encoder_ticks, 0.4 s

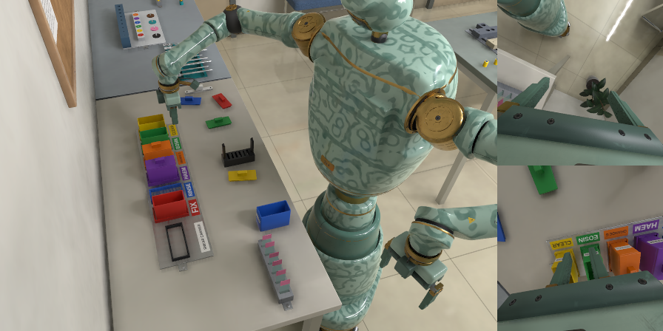R joints 62 75 -70 91 109 -93 57, 431 -491 108, 2 0 -100, 24 97 0, 32. L joints 48 104 -58 137 111 -85 61, 269 409 178, 1 -1 -100, 0 100 -1, 110. Torso joints 367. Base. Camera 822 631 1039, -37 -60 -71, -85 53 0
2758,2904,1257,3086,3287,992,2700,32,2594,3233,1385,3606,3311,1080,2745,110,367,0,0,2048

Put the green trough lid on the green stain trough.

2633,3108,1209,3313,3209,1205,2662,32,2594,3233,1385,3606,3311,1080,2746,110,367,0,0,2048
